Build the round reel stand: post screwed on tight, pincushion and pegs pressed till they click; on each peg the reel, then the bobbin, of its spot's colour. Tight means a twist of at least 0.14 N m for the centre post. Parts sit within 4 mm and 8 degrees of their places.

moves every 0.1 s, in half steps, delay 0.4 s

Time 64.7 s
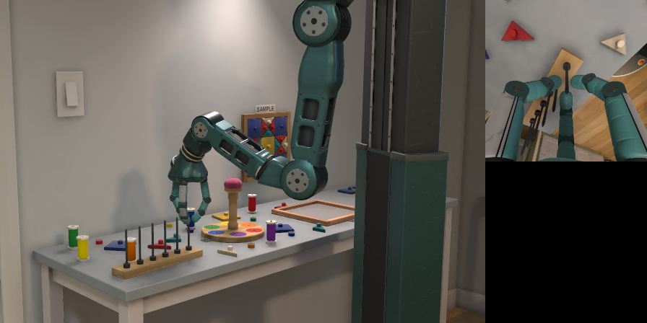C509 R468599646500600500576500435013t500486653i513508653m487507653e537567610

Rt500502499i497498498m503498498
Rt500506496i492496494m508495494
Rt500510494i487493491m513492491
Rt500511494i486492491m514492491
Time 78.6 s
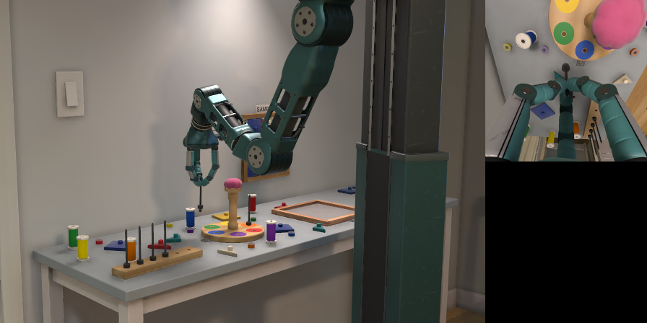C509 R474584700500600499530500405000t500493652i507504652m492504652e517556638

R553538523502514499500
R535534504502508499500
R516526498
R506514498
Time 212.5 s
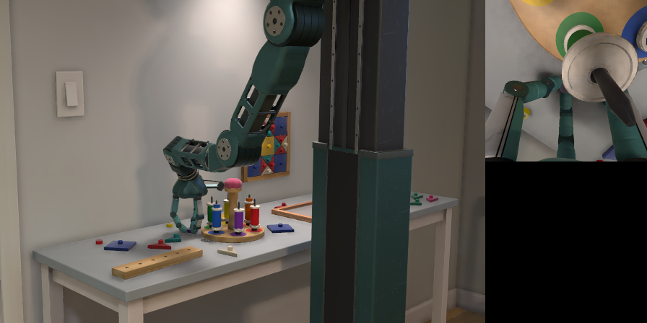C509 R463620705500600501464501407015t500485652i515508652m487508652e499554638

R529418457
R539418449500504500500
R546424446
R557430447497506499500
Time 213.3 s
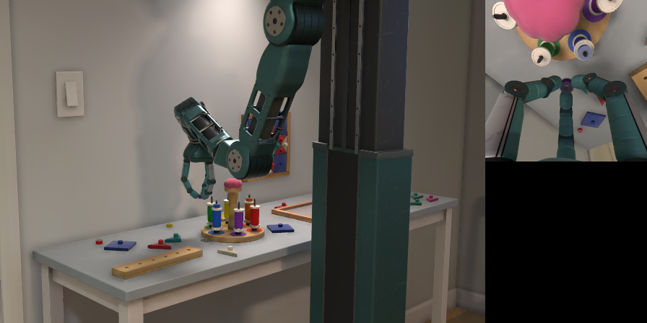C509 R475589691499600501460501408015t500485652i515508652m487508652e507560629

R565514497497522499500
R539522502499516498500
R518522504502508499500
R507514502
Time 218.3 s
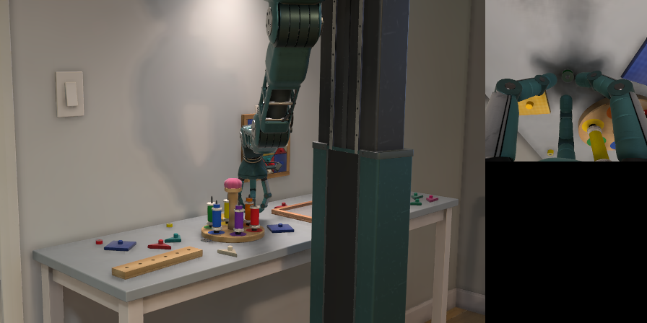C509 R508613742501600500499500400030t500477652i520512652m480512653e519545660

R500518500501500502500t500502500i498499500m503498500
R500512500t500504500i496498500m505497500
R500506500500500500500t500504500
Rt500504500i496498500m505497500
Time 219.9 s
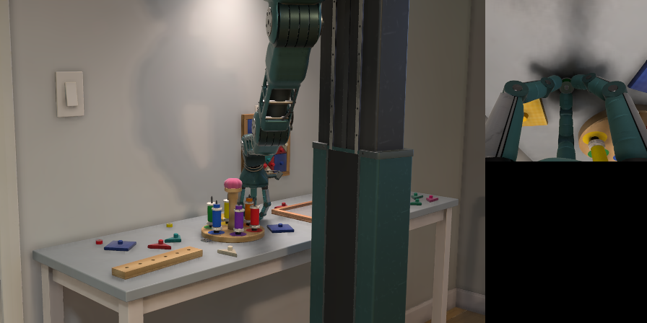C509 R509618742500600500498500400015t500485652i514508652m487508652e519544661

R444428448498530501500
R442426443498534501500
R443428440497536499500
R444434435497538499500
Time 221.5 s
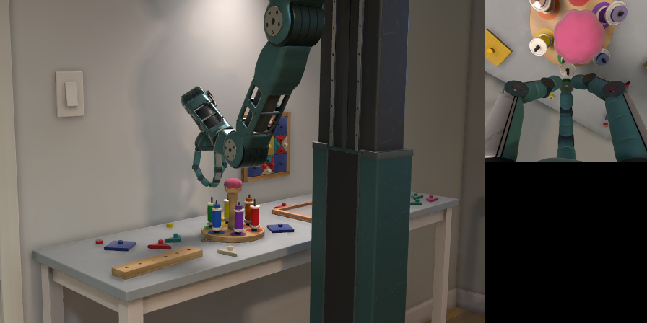C509 R479586705500600500441500419015t500485652i514508652m487508652e503554640

R501530497
R500530500500500500500t500505498i492495496m509495496
R500528500t500502500i497498499m503498499
R499526498t500499500i501500500m499500500
R500524500t500499500i501501500
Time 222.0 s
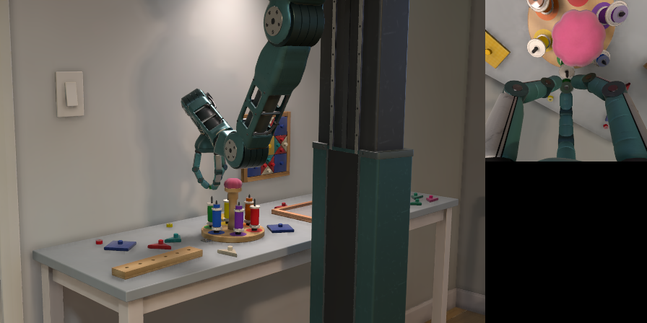C509 R479589705500600499442500419015t500485652i514508652m487508652e504555640

R500520500t500498499i502501499m499501499
R500512500t500498499m498501499
Rt500497500i502501500m497502500
Rt500498500m497502500
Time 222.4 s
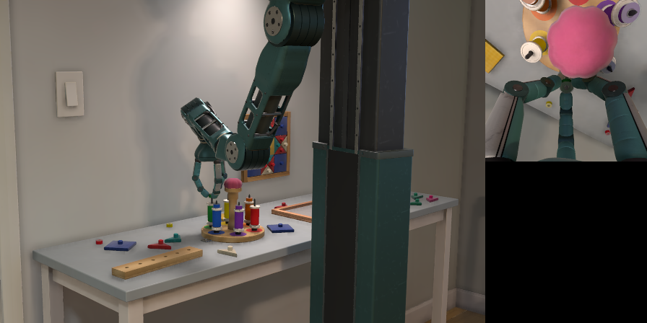C509 R479596705500600499441500419018t500483652i516509653m485509653e505556638

hold
R502498499t500499500
R502488499t500499501
R500476500t500499501
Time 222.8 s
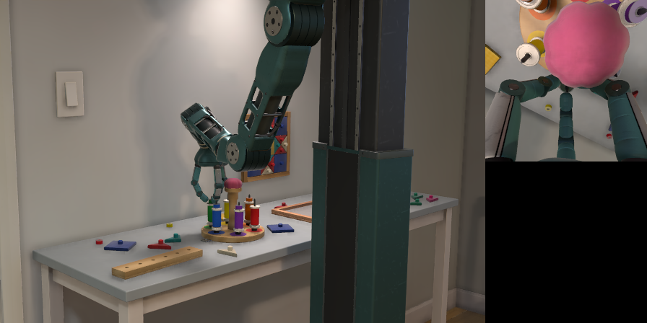C509 R479598705500600499441500419022t500481651i517510652m484509652e505556638

R493472505500492500500
R486474507500484500500t500498500i502501500m498501500
R474474512502476499500
R464476518503468501500
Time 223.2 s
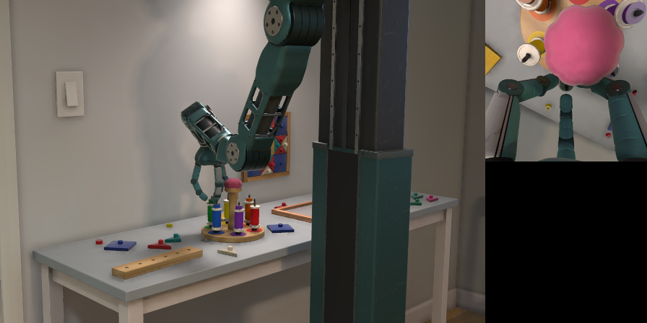C509 R479595705500600500441500419025t500479652i518510652m482511652e505556638

R451486524503464501500
R440498529504464500500
R431518532504464500500
R428536535505464502500
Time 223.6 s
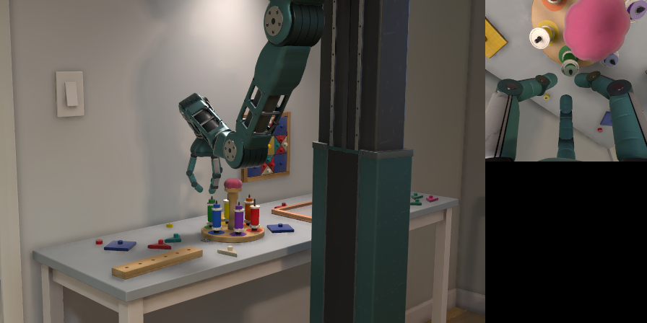C509 R474590707500600500456500410029t500477652i519511652m480512652e502554640

R433550533503464503500
R442558528503464503500
R453560522504464505500
R463558516504464505500
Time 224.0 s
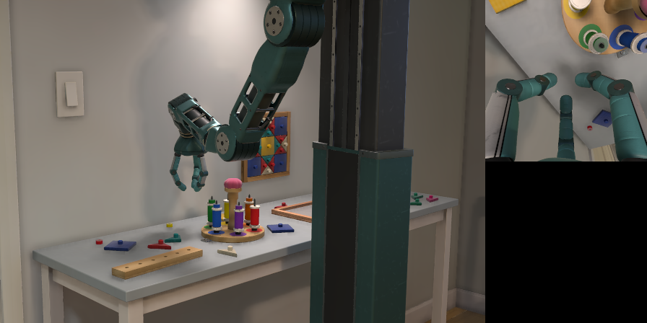C509 R460593714500600503482503402029t500477652i520511652m480512652e497550644

R474548512503470503500
R483540511503476501500
R489530506503482501500
R495520504501488502500
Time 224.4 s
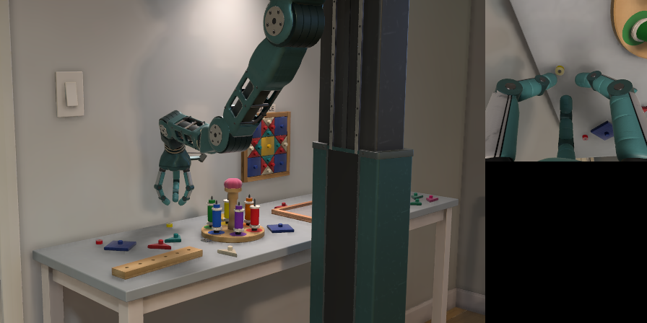C509 R449605719497600504510504401029t500477652i520511652m480512652e493546648

R500512500
hold
hold
hold
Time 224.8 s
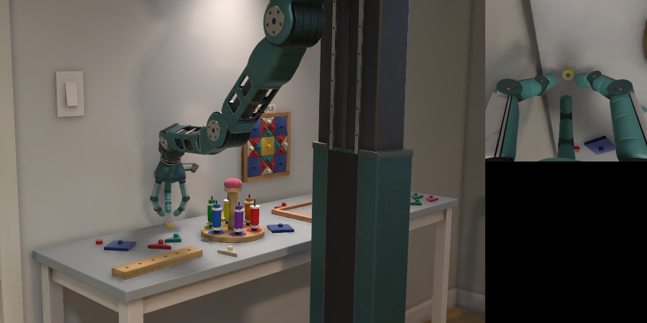C509 R446612721496600504524505403029t500477652i520511652m480512652e492544650

R500508500
R502518499503500501500
R502524499
R502528499
R500522500
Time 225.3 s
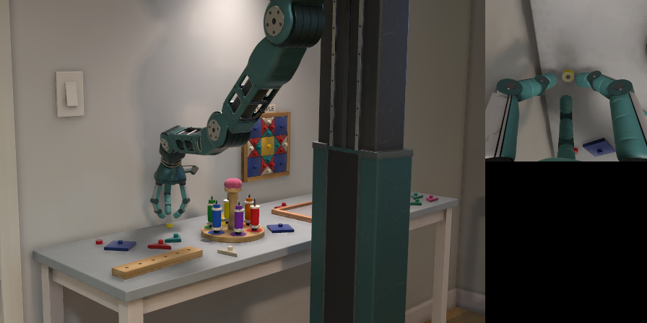C509 R446613721495600504524505403029t500477652i520511652m480512652e493543650

R500518500t500503500i498499500m502499500
R498510501t500501499i498499499
R500504500t500505498i494496497m506497497
Rt500507497i490494496m510494496
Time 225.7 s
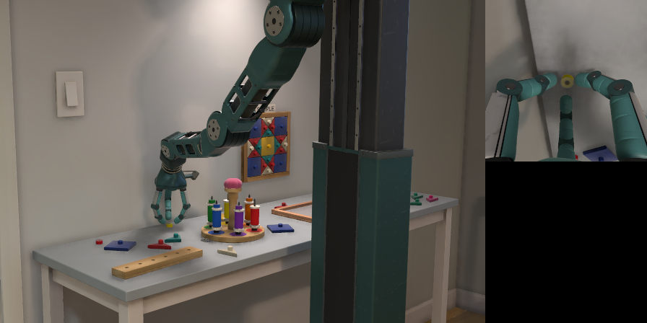C509 R446618721495600505524506403029t500477652i520511652m480512652e492543651

R503502497497500499500t500508498i490494496m510494496
R505502496493500494500t500505498i493496497m507496497
R505500496490500491500t500504499i495497498m505497498
R503498497t500501499i499499499m501499499
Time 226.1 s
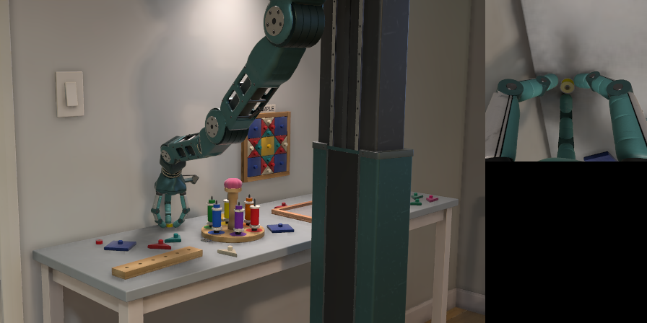C509 R446620721495600505524507403021t500481651i516509651m484509651e492542651

R501498497497500497500t500499500i501500500m499500500
Rt500498500i501501500m499501500
Rt500498500i502501500m498501500
Rt500498500
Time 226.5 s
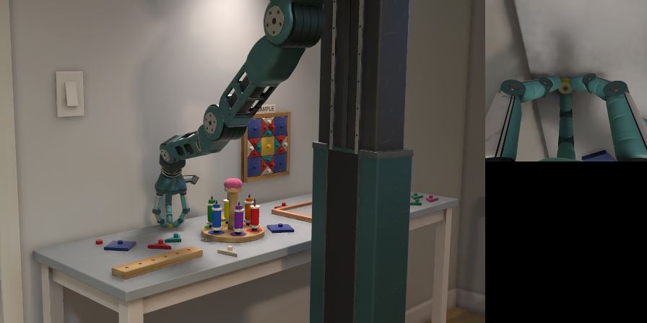C509 R447620720499600501524501403016t500483651i514508650m486508650e489538654

Rt500499500i502501500
Rt500498501i503502501m497502501
Rm498501501
R498500501t500498501i503502501m498501501
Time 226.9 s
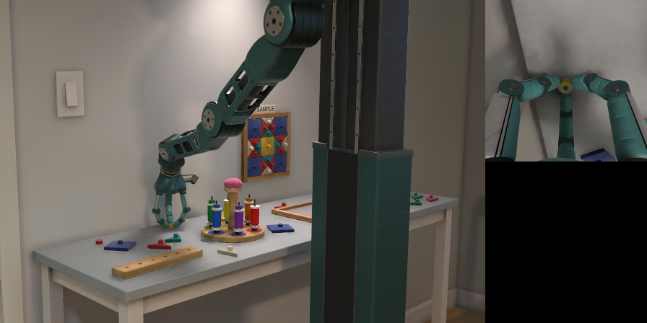C509 R447620720500600500524500403020t500481651i515509650m484509651e489538654

Rt500500501i500500501m500500501
R498502501t500503501i498499501m502499501
Rm503498501
R500504500t500504500i497498500m504498500
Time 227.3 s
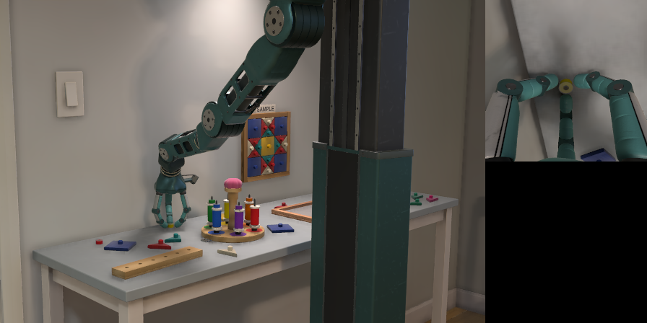C509 R447620720500600500524500403026t500479652i518511651m482511651e489537655

R502504499t500505500i496498500m504498500
Rt500505500i496498500m504498500
Rt500505500i501500500m500500501
Rt500502498i497498498m504498498
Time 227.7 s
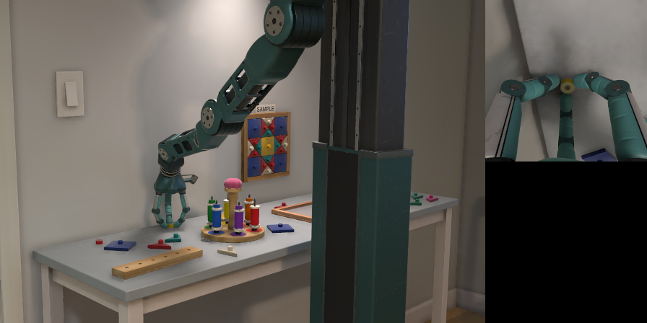C509 R447620720500600500524500403021t500482652i517510652m484509652e488536655

Rt500505497i492496496m508495496
R501502497t500508496i488493494m512493494
R502488499m511494494
R502474499
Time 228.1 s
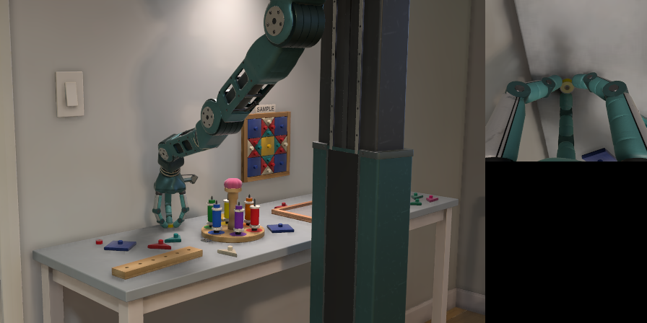C509 R447620720499600500524500403017t500485653i516509652m485509653e488536655

R504464499t500507496
R509460497
R526456497
R545450494
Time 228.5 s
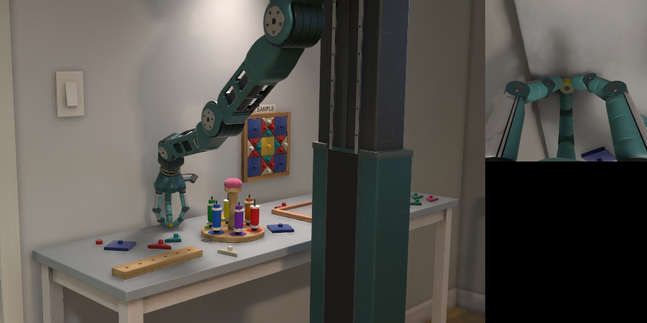C509 R447618720500600500524500403015t500485652i515508652m486508652e490539654

R565442491500502500500
R577434488500504500500
R581430489500508500500
R582428491500510500500
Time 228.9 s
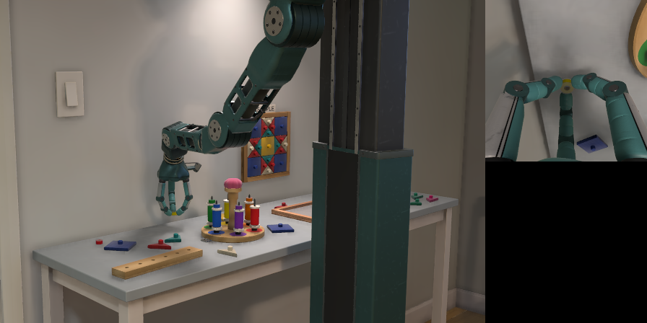C509 R452608719500600500524500403015t500485652i515508652m486508652e496546649

R583432495499514498500
R582438497497516499500
R578460499498516501500
R571482501500512500500
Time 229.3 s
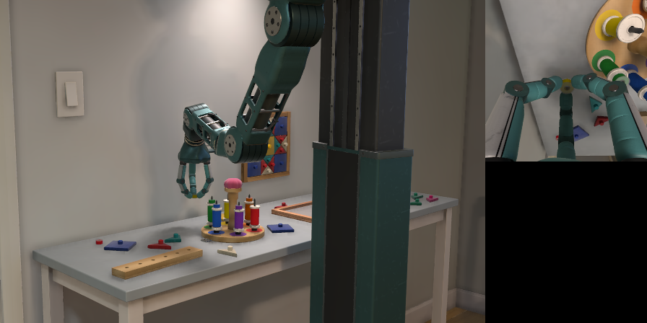C509 R470593717499600501519501402015t500485652i515508652m486508652e505553644

R549504501499508498500
R525514499
R509510501
hold
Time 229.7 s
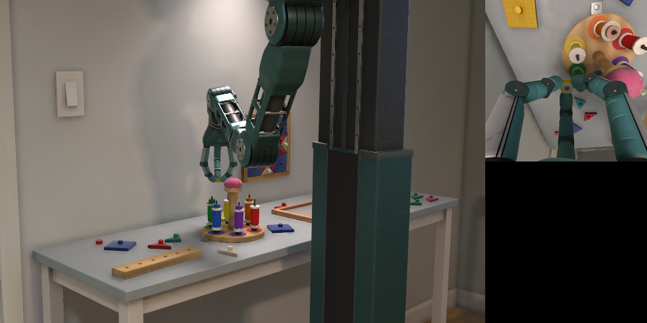C509 R486584716499600501509501400015t500485652i515508652m486508652e512555643

R500500500
hold
R500502500
R500514500
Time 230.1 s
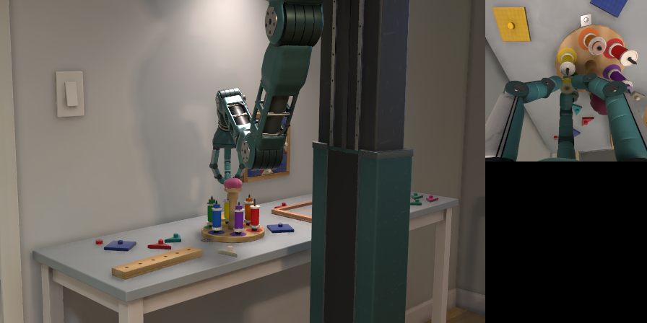C509 R490586716499600500507500400015t500485652i515508652m486508652e513556643

R502524499
R502528499499500503500
R502528499t500505498i492496496m508496496
R502528499t500502499i497498499m503499499
R500528500t500499500i501500500m499500500
